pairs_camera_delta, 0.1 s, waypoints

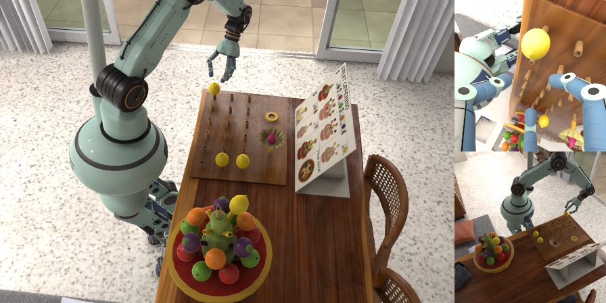R -27 -297 1643, -29 89 34, 93 35 -11, 57, tips 0 -37 147, 32 18 147, -32 19 146. Base. Camera 1997, 1 -64 -77

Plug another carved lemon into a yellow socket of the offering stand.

position x=-2 y=-26 z=+39 rotation rx=+1.6 ry=+0.9 rz=-0.2 grip=-1 thumb thumb_x=+0 thumb_y=+0 thumb_z=+0 index index_x=+0 index_y=+0 index_z=-1 middle middle_x=+1 middle_y=+0 middle_z=+0 | base forward=+0 left=+0 turn_left=+0.0
